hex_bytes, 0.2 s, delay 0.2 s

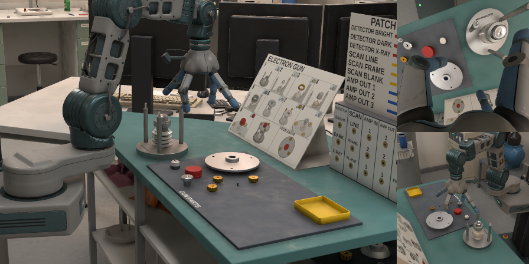R 10 447 1766, 1 100 0, 60 0 80, 101, tips 0 -58 157, 124 0 138, 0 62 157, -124 0 138. Base. Camera 625, 0 29 96, 100 -2 0

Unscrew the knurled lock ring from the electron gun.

A307B98028097FF8C996880085D8028008008008007A9801800800800800800800
